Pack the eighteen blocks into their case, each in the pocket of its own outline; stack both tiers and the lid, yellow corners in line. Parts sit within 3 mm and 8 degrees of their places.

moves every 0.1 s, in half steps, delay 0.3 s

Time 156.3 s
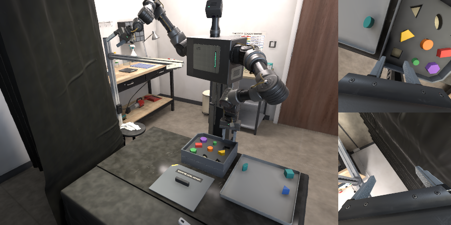C526 R401540612414550507469459414110e469480661 L583671506500600500409500541049e611575457

L602498436498488500500
L602500436498488500500
L602500436500488500500
L602502434500488500500
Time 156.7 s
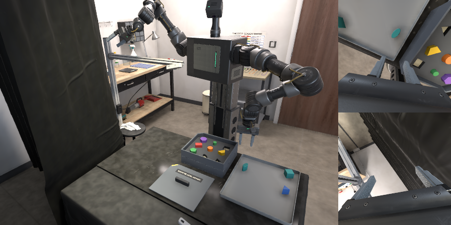C526 R402539612414550507469459414110e469480661 L604671493500600500406500533049e648568464

L602504436500488500500
L600510436500486500500e558482557
L600522438500486500500
L593536441498488500500
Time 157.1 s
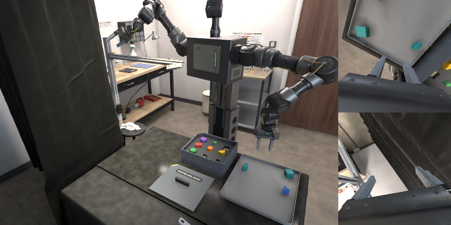C526 R401539612414550507469459414110e469480661 L624671480500600500403500525049e671561477

L578554452498490498500
L555564464
L528558481500496500500e464516463
L511546491e467514469
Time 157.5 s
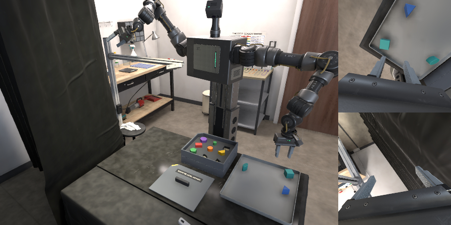C526 R402539612414550507469459414110e469481661 L644675468500600500401499516049e680558485

L502530498
L498520502
L500510502
hold
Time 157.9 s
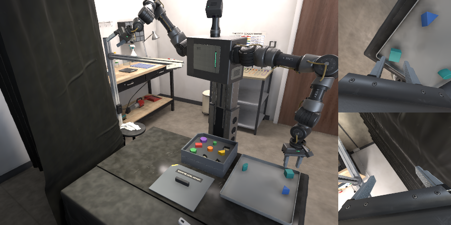C526 R401539612414550507469459414110e469480660 L651686462500600501401500513049e674561479

hold
hold
L498518500
L496534500
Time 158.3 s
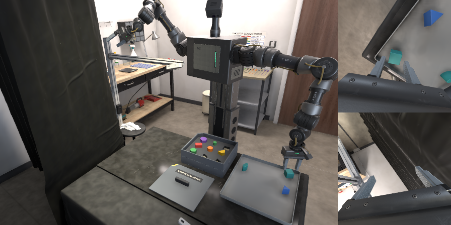C526 R402539612414550507469459414110e469480660 L651689462500600500401500513049e672562478

L496536500
L498524498
L500512500
L500504500
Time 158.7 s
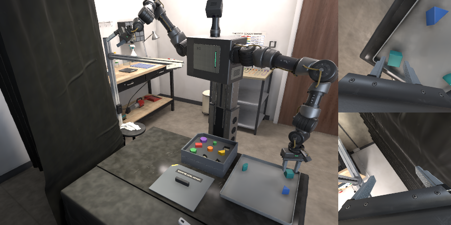C526 R402539612414550507469459414110e469480660 L651694462500600500401500513049e669564476

hold
L500500502500500500460
L500500500500500500460
L500500500500500500460
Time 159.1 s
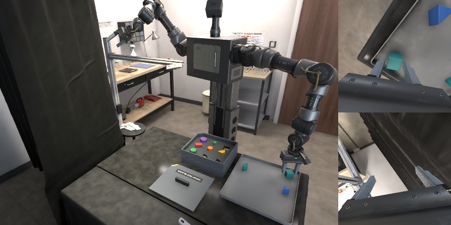C526 R401539612414550507469459414110e469480660 L651696462500600500401500513049e667567474

L500500500500500500460
L500500500500500500490
L500500500500500500490
L500494500500500500490
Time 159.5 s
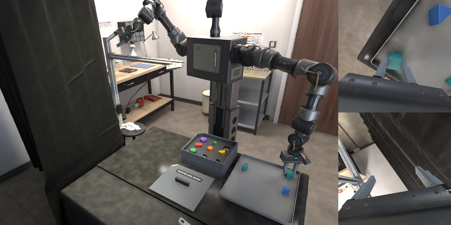C526 R401539612414550507469459414110e469480660 L651696462500600500401500513034e667567474

L500470500
L498440500500498500500
L492412505500488500500
Re502500500 L483398514500476500500e555448549
L461402528500468500500
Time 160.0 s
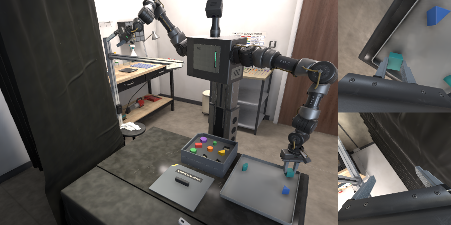C526 R401539612414550507469459414110e469480660 L651692462500600500401500513034e668565475

L440418540500464500500
L416440549500462500500
L407460555502460500500
L401478560502460500500
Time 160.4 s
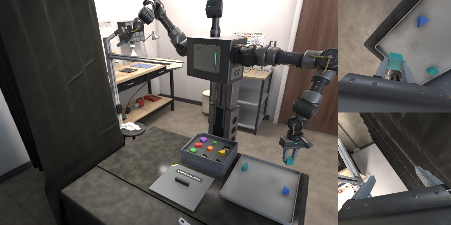C526 R402539612414550507469459414110e469480660 L646674466500600499400500496034e679556484

L400490562502462500500
L402496562502462500500
L402498564502462500500
L400500562500460500500
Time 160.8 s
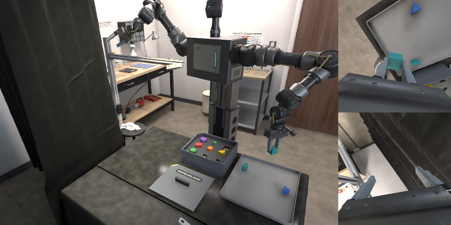C526 R401539612414550507469459414110e469480660 L628666477500600500405500469034e677556482

L398500564500460500500e377556434
L398500562500460500500e357552436
L402500562500462500500e340550448
L402504564500462500500e323542457
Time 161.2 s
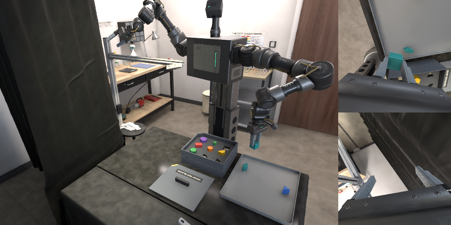C526 R402539612414550507469459414110e469480660 L608666490500600500416500446034e661566470

L404510562502462500500e314524470
L424526548502468498500e348524489
L447544533500478498500e402538504
L474548519500488500500e461540510
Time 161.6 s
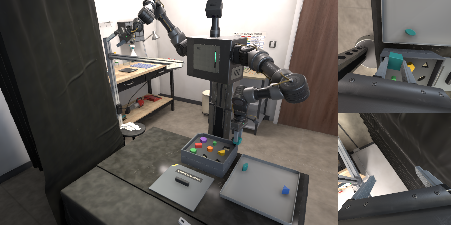C526 R402539612414550507469459414110e469480660 L588666502499600500433499426034e630576459

L493542507e495528509
L502528500
L502518500
L500508502
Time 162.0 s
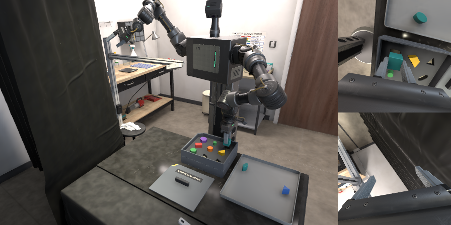C526 R401540612414550507469459414110e469480660 L578674508501600500443500417034e607582459

hold
hold
hold
hold
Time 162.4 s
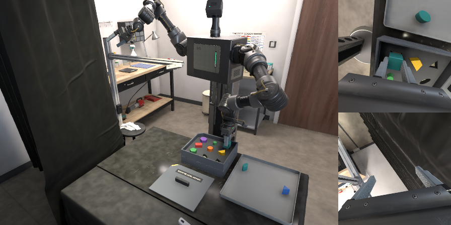C526 R401539612414550507469459414110e469480660 L579678508500600500444500417034e609585460

L500508498500498500500
L498514496
L498518498
L500520500
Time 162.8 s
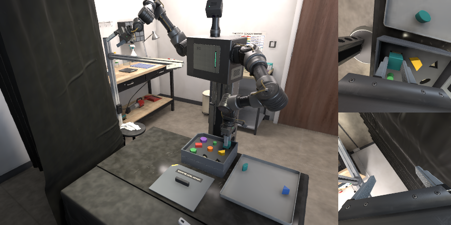C526 R402539612414550507469459414110e469480660 L579678508500600500444500417034e609585460

L500522500
L500520500
L500514500
hold
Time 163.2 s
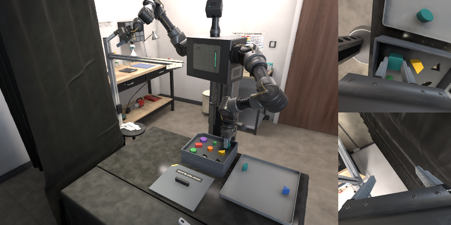C526 R401539612414550507469459414110e469480660 L579682508500600500444500417034e609587460

hold
L500502500500500500510
hold
hold
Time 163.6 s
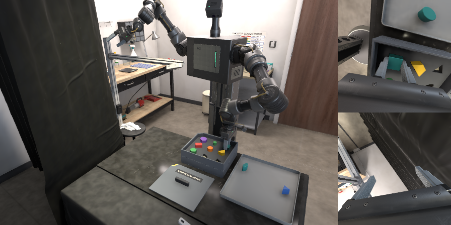C526 R401539612414550507469459414110e469480660 L579684508500600500444500417034e610589461

hold
L500494502
L500470502
L500448500500504500500
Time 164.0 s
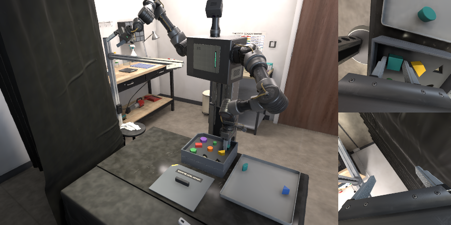C526 R401539612414550507469459414110e469480660 L579684508500600500444500417044e610589461

L502446496500518500500
L505462493500530500500
L509474487500538500500
L512480483500540500500
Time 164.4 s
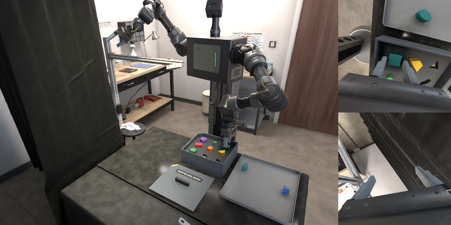C526 R401539612414550507469459414110e469480660 L579678508500600500443500418044e609586460

L514484479500542500500
L516488476500542500488
L516492474500540500500
L518496474500540500500
